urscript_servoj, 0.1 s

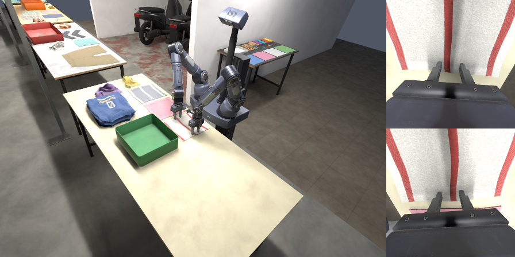R joints -8 41 13 119 -49 37 -28, 372 -93 15, 0 0 -100, 100 0 0, 43. L joints -10 38 3 121 -42 33 -40, 373 129 15, 0 0 -100, -100 1 0, 44. Torso joints 486. Base. Camera 1209 974 1045, -53 -55 -64, -76 64 8
servoj([-0.1384, 0.7202, 0.2183, 2.0833, -0.8635, 0.6526, -0.4860]) # right
rq_move(156) # right
servoj([-0.1765, 0.6587, 0.0496, 2.1139, -0.7395, 0.5727, -0.6922]) # left
rq_move(153) # left
set_torso([0.486])
set_base([0.000, 0.000, 0.0000])

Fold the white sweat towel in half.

servoj([-0.1386, 0.7300, 0.2122, 2.0826, -0.8699, 0.6436, -0.4821]) # right
rq_move(163) # right
servoj([-0.1772, 0.6659, 0.0451, 2.1144, -0.7447, 0.5641, -0.6880]) # left
rq_move(165) # left
set_torso([0.485])
